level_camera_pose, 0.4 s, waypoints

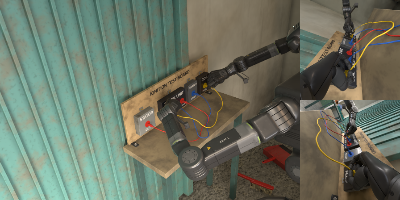R 260 847 1480, -59 78 22, -72 -37 -59, 0, tips 16 39 106, 20 53 109, 6 45 62, -10 43 56, -22 42 51. L 29 847 1250, -23 78 58, -58 37 -73, 0, tips 16 -38 107, 21 -52 109, 7 -45 62, -10 -43 55, -22 -42 51. Base. Camera 925, -5 52 86, 99 10 0
R565712620441578522428463441000t500500500i500500500m500500500r500500500l500500500 L507712563477578558442537427000t500500500i500500500m500500500r500500500l500500500 B500500500

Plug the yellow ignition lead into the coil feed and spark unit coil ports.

R565712620441578522428462441005t499488501i497516499m500499508r500499504l501498505 L507712563477579557442536427005t499512501i496484499m500501507r500502506l501501503
